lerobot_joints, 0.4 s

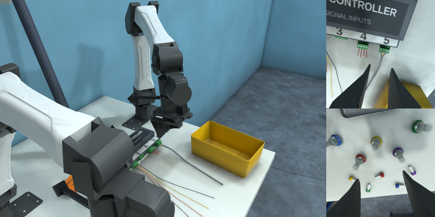R joints 2 23 77 78 91 -1, 398 -293 118, 3 -2 -100, -5 100 -3, 75. L joints 36 -5 118 61 95 36, 243 153 79, 12 1 -99, 0 100 1, 35. Camera 662 -496 606, -47 73 -50, 84 54 0
{"right_j1.pos": 1.9, "right_j2.pos": 22.8, "right_j3.pos": 77.4, "right_j4.pos": 77.9, "right_j5.pos": 91.4, "right_j6.pos": -0.8, "right_grip.pos": 100, "left_j1.pos": 35.9, "left_j2.pos": -4.7, "left_j3.pos": 117.8, "left_j4.pos": 61.4, "left_j5.pos": 94.5, "left_j6.pos": 35.5, "left_grip.pos": 47}

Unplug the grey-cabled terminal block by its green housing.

{"right_j1.pos": 1.9, "right_j2.pos": 22.8, "right_j3.pos": 77.4, "right_j4.pos": 77.9, "right_j5.pos": 91.4, "right_j6.pos": -0.8, "right_grip.pos": 100, "left_j1.pos": 36.7, "left_j2.pos": -4.7, "left_j3.pos": 120.0, "left_j4.pos": 59.1, "left_j5.pos": 94.8, "left_j6.pos": 36.4, "left_grip.pos": 47}
